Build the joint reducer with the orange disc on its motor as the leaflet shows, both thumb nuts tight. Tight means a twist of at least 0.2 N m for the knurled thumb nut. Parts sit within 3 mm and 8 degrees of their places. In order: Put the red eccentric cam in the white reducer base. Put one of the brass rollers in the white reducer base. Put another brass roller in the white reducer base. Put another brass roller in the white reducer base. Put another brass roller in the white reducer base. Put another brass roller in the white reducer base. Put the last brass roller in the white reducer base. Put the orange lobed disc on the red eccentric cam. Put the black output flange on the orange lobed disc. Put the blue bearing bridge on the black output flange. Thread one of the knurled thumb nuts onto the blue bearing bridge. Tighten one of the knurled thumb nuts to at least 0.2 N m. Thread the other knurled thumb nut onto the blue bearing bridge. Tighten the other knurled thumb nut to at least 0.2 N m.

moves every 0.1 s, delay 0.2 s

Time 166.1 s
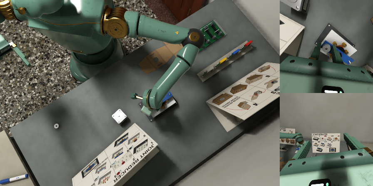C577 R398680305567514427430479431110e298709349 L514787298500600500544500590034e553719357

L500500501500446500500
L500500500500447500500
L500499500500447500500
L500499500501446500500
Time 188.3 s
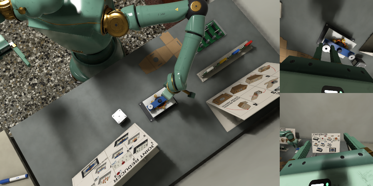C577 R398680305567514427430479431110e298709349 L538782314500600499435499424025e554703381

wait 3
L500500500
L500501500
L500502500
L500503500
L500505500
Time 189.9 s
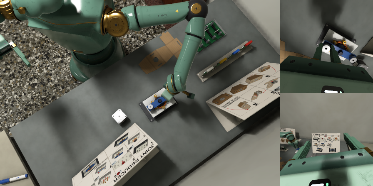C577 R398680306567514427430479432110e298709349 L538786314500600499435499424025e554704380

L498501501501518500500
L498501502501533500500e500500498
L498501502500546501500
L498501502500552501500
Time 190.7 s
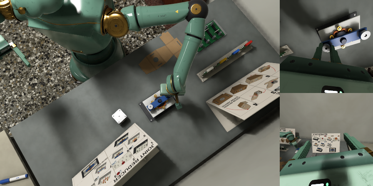C577 R398680305567514427430479432110e298709349 L538786314500600500400500508025e554702379

L500501502500553500500
L500501502500554500500
L501501502500554500500e499498499
L501501501500553500500
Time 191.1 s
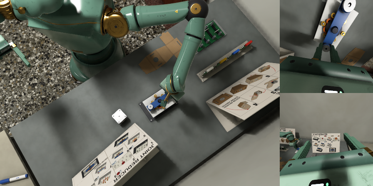C577 R398680305567514427430479432110e298709349 L537786314501600500435501576025e553700378

L501501501500553500500
L501501501500553500500
L501501500500551500500e500498499
L501501500500539500500
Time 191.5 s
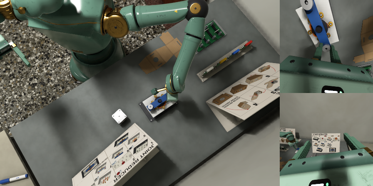C577 R398680305567514427430479432110e298709349 L537786315501600500509500600025e553698377

L501501500500526500500
L501501499500519500500
L501501499500518500500
L501501499500518500500
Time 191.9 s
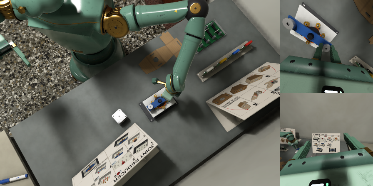C577 R398680305567514427430479431110e298709349 L537786315501600500556500583025e553697377

L501501499500518500500
L501501499499518500500
L501501499499518500500
L501501499500518500500
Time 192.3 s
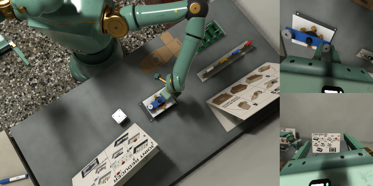C577 R398680306567514427430479432110e298709349 L537786315501600500576499565025e552696376

L501501498500518500500
L500501498499518500500
L500501498499515500510e501503501
L500501498499503500500
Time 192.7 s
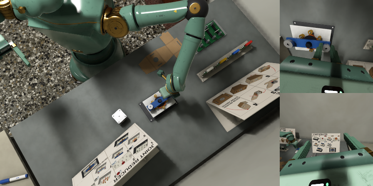C577 R398680306567514427430479432110e298709349 L537786315501600500590499543025e552696376

L500501499500490500500
L500499501500483500500
L500499501500481500500
L500499500500482500500
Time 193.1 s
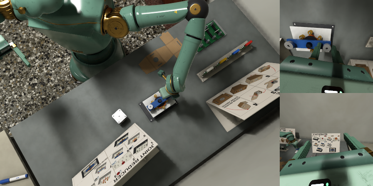C577 R398680305567514427430479432110e298709349 L537786314501600500590499545035e552697376

L500500500500480500500
L500500501500466500500
L500499501500452500500e501505503
L500499500500446500500
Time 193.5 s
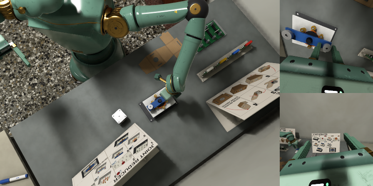C577 R398680305567514427430479432110e298708349 L537786314500600500571500570035e552697376

L500500500500448500500
L500500501500460500500
L500500501501473500500
L500499500501480500500
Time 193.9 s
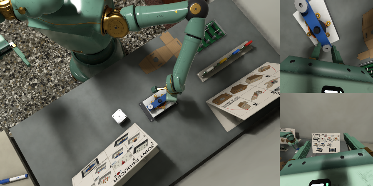C577 R398680305567514427430479431110e298709349 L538786314500600500504500600035e553698377

L500499500500482500500
L500500500500483500500e501503501
L500500501500480500500
L500500500500467499500
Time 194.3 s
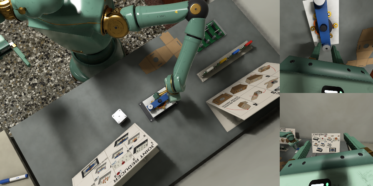C577 R398680305567514427430479431110e298709349 L538786315500600500473500596035e553699377

L500499500500453499500e501505502
L499499500500446500500
L500500501500445500500
L500500501500445500500
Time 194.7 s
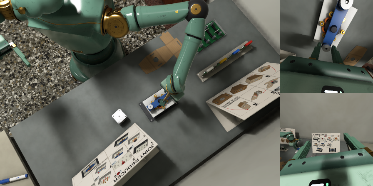C577 R398680305567514427430479431110e298709349 L538786314500600500426500567035e553700378

L500499500500444500500e501506501
L500499500501444500500
L500500501501445500500
L500500501501445499500e501505501
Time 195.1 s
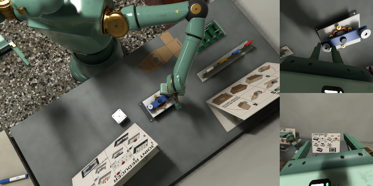C577 R398680305567514427430479431110e298709349 L537786314500600500400500491035e554702379

L500500500500445499500
L500499500500445500500
L500499500500445500500e501506503
L500500500501444500500
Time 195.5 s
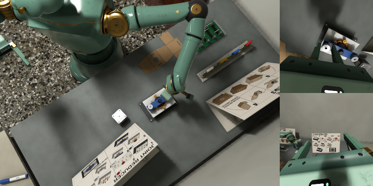C577 R398680305567514427430479431110e298709349 L537786314500600500439500421035e554704379

L500500500501444500500
L500500501500445500500
L500499501500445499500e501506503
L500499500501445500500
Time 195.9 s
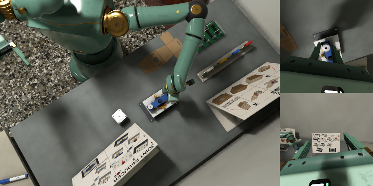C577 R398680305567514427430479431110e298709349 L538786314499600500518500402035e554706380

L500500500501445500500
L500500500500445500500
L500499501500448500500
L500499501500467500500e501505502
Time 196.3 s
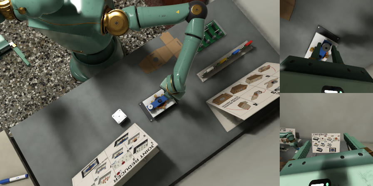C577 R398680305567514427430479431110e298709349 L538786314500600500584500446035e555708381

hold
hold
L500500500500500500500
hold
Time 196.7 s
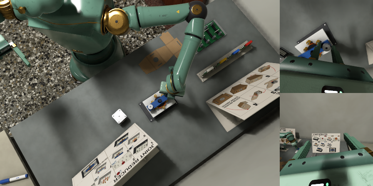C577 R398680305567514427430479431110e298708349 L538786315500600499598500482035e555709382

hold
L500498501501508500478
L500497501501518500500
L500497501500533500500
L500497501500547500500
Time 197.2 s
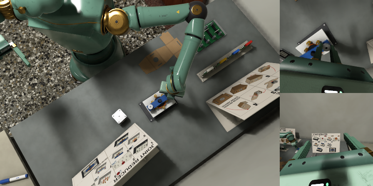C577 R398680305567514427430479432110e298709349 L538786315500600500597500475025e555709381

L500497501500553500500
L500497501500554501500e499496499
L500497501500554501500
L501497501499554500500
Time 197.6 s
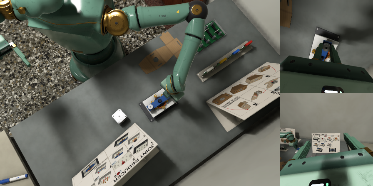C577 R398680305567514427430479432110e298708349 L538786315500600500559500419025e555707380

L501498500499554500500e500498501
L501498500499553500500
L501498500499554500500
L501498500499554500500
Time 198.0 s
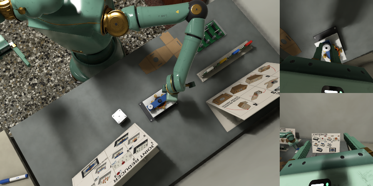C577 R398680305567514427430479431110e298708349 L538786315500600501483501402025e554706380

L501498500499554500500
L501498500499554500500
L500498500499554500500e499497500
L500498500499554501500
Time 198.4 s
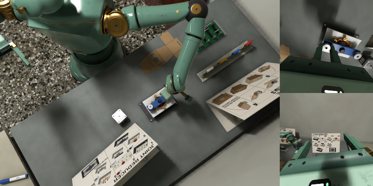C577 R398680305567514427430479431110e298709349 L538786315500600501417501444025e554703379

L500498500499554501500
L500498500499554501500
L500498500499554500500e499497500
L500498500499554500500
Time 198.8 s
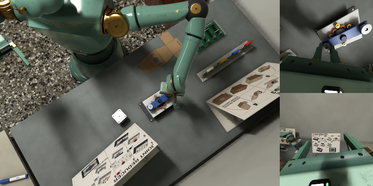C577 R399680305567514427430479432110e298709349 L538786315500600500402500521025e554701379

L500498500499553501500
L499498500499554501500
L499498500500554500500e500498499
L499498500500554500500
